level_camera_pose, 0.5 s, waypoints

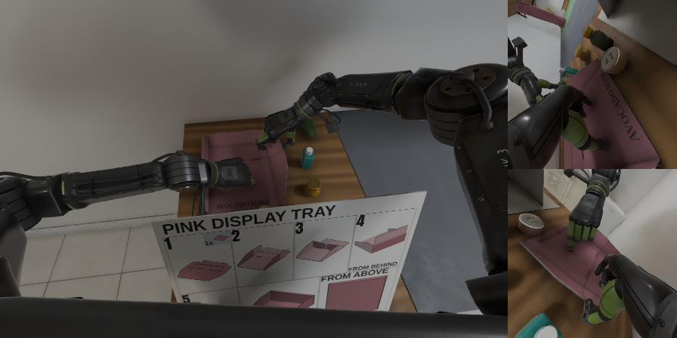R 59 532 436, -13 99 -2, -97 -13 -22, 33, tips 14 14 108, 15 79 110, 6 44 74, -10 40 66, -22 39 60. L -50 559 328, -6 92 38, -98 2 -19, 50, tips 10 -1 124, 13 -87 125, 6 -43 73, -10 -41 65, -21 -40 59. Base. Head 2 56. Camera 574, 0 83 56, 100 0 0
R515633359487599498403487478033t500500500i500500500m500500500r500500500l500500500 L488640332494592538402502481050t500500500i500500500m500500500r500500500l500500500 B500500500 E500500

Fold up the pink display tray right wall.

R521640359486599497404486477032t502501500 L486643332493593536402500481052t505500501i503495500r500500499 B500500501
